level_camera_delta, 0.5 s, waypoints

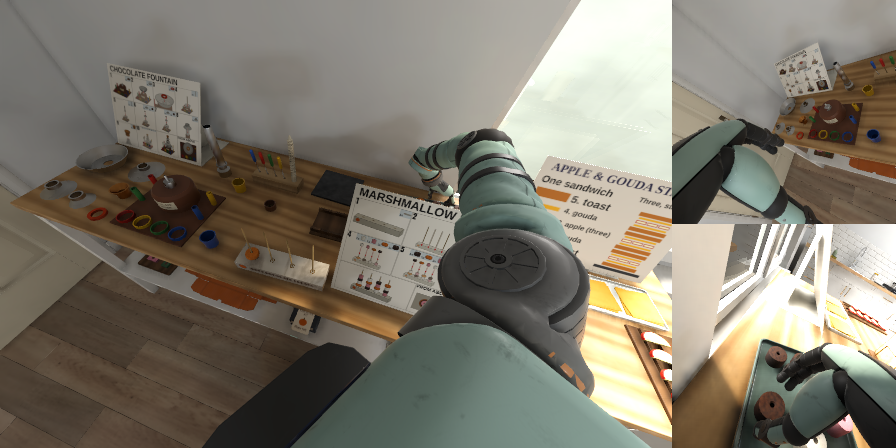R 416 565 591, 16 95 25, 84 0 -54, 45, tips 12 10 105, 18 68 106, 4 68 105. L -345 88 118, 0 100 0, 62 0 -78, 81, tips 13 10 103, 18 -89 104, 3 -90 105. Base. Head -39 47. Camera 607, 5 78 63, 100 -6 0

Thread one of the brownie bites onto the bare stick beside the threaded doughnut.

R504522498501500499481t501510500i500489500m500490501 L500500500500500500500 B500500500
